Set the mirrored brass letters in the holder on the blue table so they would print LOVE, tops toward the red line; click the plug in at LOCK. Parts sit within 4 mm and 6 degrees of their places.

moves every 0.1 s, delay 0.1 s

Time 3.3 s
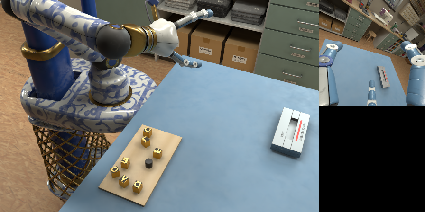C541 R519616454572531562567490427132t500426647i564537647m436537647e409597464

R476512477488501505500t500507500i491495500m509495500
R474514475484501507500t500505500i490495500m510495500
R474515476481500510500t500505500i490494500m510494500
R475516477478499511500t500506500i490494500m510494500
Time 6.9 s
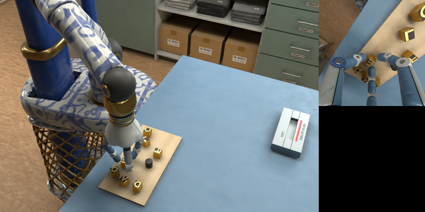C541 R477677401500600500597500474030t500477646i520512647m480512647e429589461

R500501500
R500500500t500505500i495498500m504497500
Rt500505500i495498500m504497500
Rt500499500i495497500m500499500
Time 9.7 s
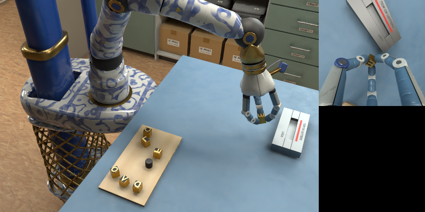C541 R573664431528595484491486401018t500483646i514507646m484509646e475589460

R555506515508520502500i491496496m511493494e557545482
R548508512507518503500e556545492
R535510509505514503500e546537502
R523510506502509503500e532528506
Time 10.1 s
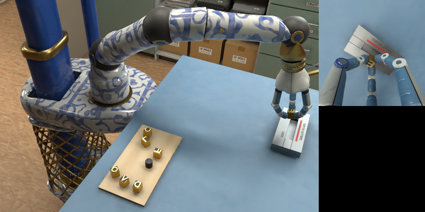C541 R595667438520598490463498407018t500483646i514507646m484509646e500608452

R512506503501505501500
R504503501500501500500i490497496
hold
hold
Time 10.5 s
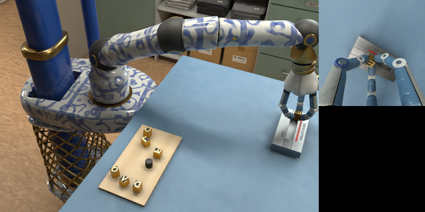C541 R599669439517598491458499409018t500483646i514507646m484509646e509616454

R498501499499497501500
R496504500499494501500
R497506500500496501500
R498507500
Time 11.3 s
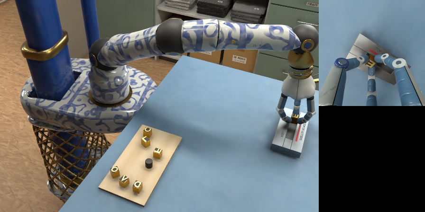C541 R598673439516598491463497407018t500483646i513508646m483509646e508616453

R500501500503500507500
R501501499504500509500
R502501499504500508500m512493493
R502502500503500506500
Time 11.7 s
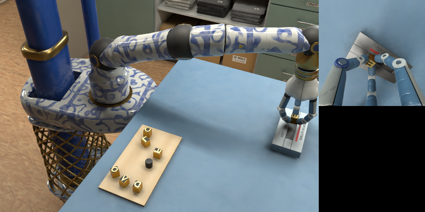C541 R598673439506600496463499407018t500483646i514507646m484509646e514622456

R501503501501500504500
R501503502
R502501504
R502500505
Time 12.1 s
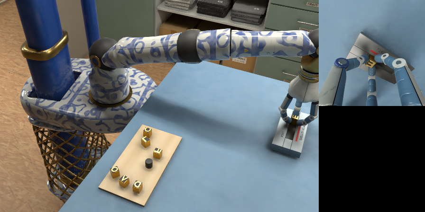C541 R599674439501600498463499407018t500484646i514507646m484509646e521628461

hold
hold
hold
Rt500503499i495499498m506496498
R500499501t500499500i499500500m501500500
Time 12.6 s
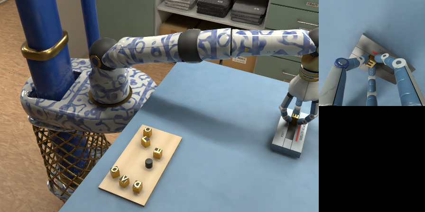C541 R599674440501600498463498407018t500484646i514508646m484510646e522629462

Ri501500500m499500500
R500500500t500498500i501501500m499501500
Rt500498500i501501500m498501500
Rt500497500i502502500m497501500
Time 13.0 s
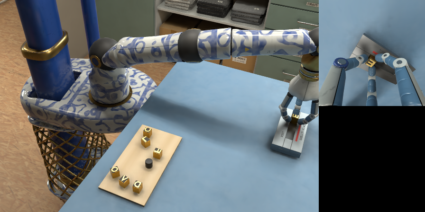C541 R599674440501600498463498407022t500481646i516508647m483510646e522629462

hold
Ri502501499m497501499
R500499500t500500499m499501500
R500496500
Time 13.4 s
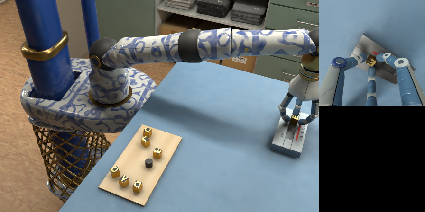C541 R599674440501600498463498407027t500479646i518510646m480511646e522629462

R500493500500500499500t500499500i502501500m501500500
R500491500500500498500m501499500
R497489499499499498500t500498501
R486487494498494497500i501501500
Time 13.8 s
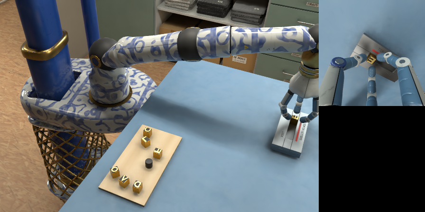C541 R599670440503600497464499407028t500478646i519510646m480511646e520626461

R471486487498488496500t500499501i501501501
R456487482496483493500
R447491480494479492500
R441493479492477493500
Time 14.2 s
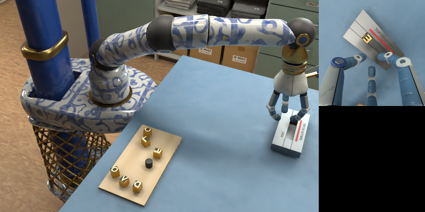C541 R585666434512599492482494402030t500477647i520511647m481511646e502612450

R439495478490476495500
R440496478490476497500
R442497478490477499500
R441498477489477502500
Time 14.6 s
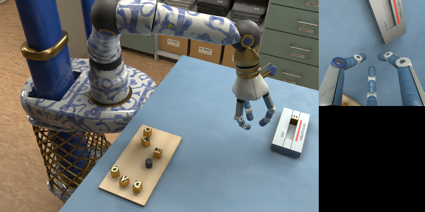C541 R560664424523596483517478404030t500477647i520512647m481511646e469597446

R440499477488477504500
R441500477488478506500
R443500477489479508500
R443500477490479511500e456506505
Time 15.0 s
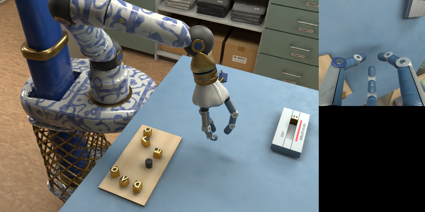C541 R534664414525593473549464421030t500477647i520512647m481511646e443592450

R442501476490479513500e459510504
R443502476491479515500e463511504
R443502477492479516500e466512505
R443503476494479516500e466514505
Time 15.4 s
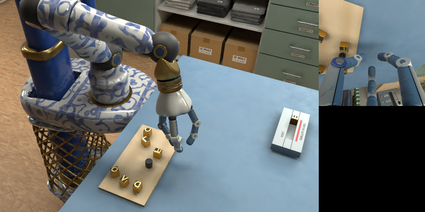C541 R509665404517593466578466447030t500477647i520512647m481511646e425596453

R443504476495480515500e467516506
R447505477496481513500e469516506
R452506478497482511500e473516505
R462508481498486508500e479515503
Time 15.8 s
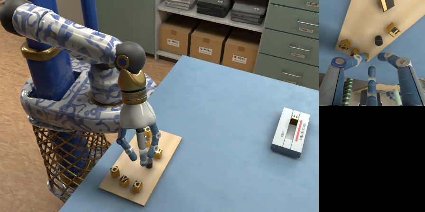C541 R486667394510593464595480475030t500477647i520512647m481511646e410603455

R474509486498491506500e486512501
R486506492499495504500e493506500
hold
hold
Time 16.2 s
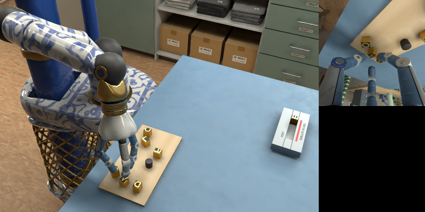C541 R476669388508593463598487488030t500477647i520512647m481511646e403608456

R500500500
hold
R501503496508500501500
R502506492518499504500
R502508490524499505500
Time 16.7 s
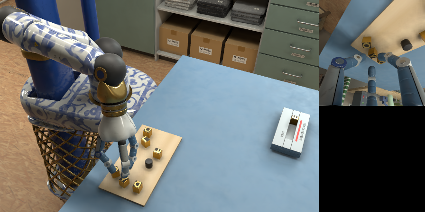C541 R476670388507594468598489487030t500477647i520512647m481511646e404609453

R502508491524500505500
R502509494516500504500
R502510498
R500508501
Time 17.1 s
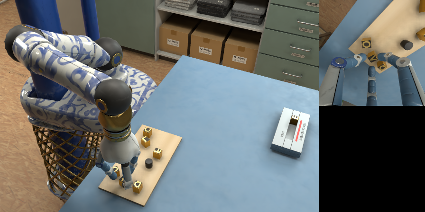C541 R476674385501600499599499486030t500477647i520512647m481511646e415614440

R499506501500500500500t500502500i498499500
R500504500t500505500i495497500m503498501
hold
Rt500505500i495497499m504498500
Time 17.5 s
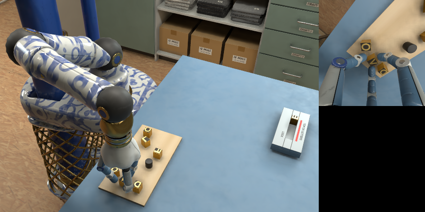C541 R476677385500600500599500486027t500479647i519511647m481511646e415615439

R500500500t500505500i495497500m505497500
Rt500501500i499500500m505497500
Rt500503499i495498498m505497498
Rt500506497i491495495m509495495
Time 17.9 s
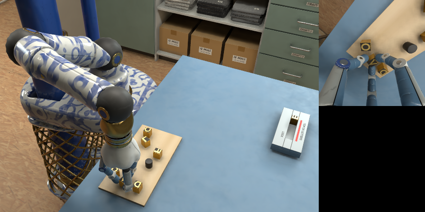C541 R476677385500600500599500486020t500483647i516509648m484509648e415615439

R500496500
R500491500i493496496m507495496
R500486500t500506497i496498498
R501483500m505494497
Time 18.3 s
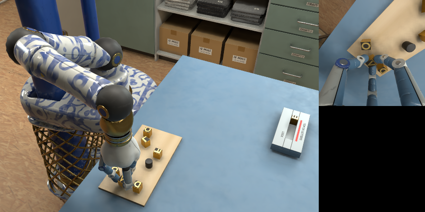C541 R476675385500600500599500486015t500483647i512507645m486510646e416615439

R512483505497504499500i498499499m505493497e504493504
R526484511494509498500t500507497i497498499m506492496
R539486517492514496500t500508496i495497498m507491495
R549489521490517494500t500509495i494496497m508490494
